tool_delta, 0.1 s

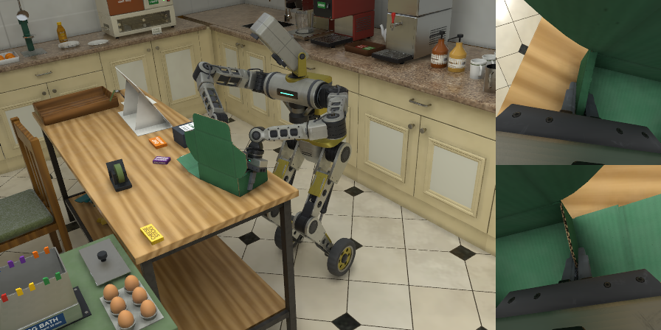R -233 957 1817, -25 94 -25, -72 0 70, 2. L -77 957 1642, -26 93 -27, -72 0 70, 10. Base. Camera 1781, -4 46 88, 100 8 0

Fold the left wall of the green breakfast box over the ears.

R497500508500499500498 L492502524499499501498
